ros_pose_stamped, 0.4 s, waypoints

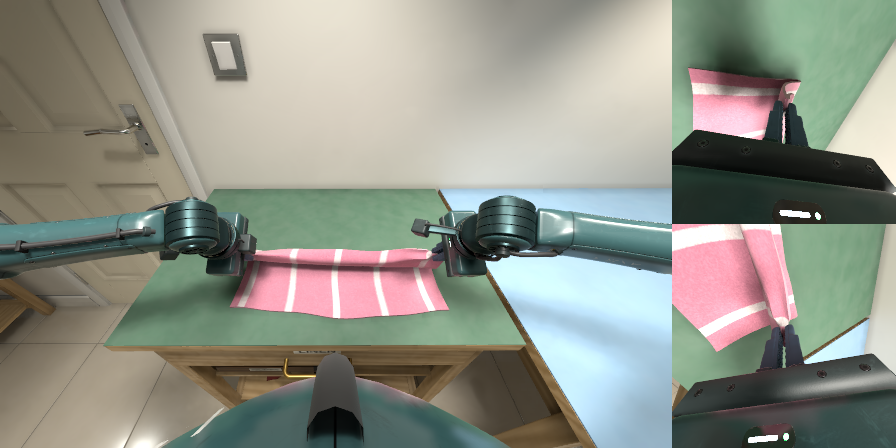R 450 -223 210, 51 0 -86, 86 0 51, 6. L 462 196 199, 52 0 -86, 86 0 52, 6. Base. Head 0 41. Camera 113 0 593, 75 0 -66, 0 -100 0
right_pose: {position: {x: 0.4501, y: -0.2232, z: 0.2099}, orientation: {x: 0.683, y: 0.681, z: 0.187, w: 0.188}}
right_gripper: {position: 0.0059}
left_pose: {position: {x: 0.4617, y: 0.1960, z: 0.1987}, orientation: {x: 0.680, y: 0.683, z: 0.189, w: 0.191}}
left_gripper: {position: 0.0058}
base: {forward: 0.0000, left: 0.0000, turn_left: 0.000}
head: {pan: -0.002, tilt: 0.721}

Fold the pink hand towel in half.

right_pose: {position: {x: 0.4233, y: -0.2227, z: 0.1859}, orientation: {x: 0.679, y: 0.678, z: 0.198, w: 0.200}}
right_gripper: {position: 0.0074}
left_pose: {position: {x: 0.4399, y: 0.1970, z: 0.1787}, orientation: {x: 0.677, y: 0.679, z: 0.201, w: 0.200}}
left_gripper: {position: 0.0072}
base: {forward: -0.0002, left: -0.0001, turn_left: 0.000}
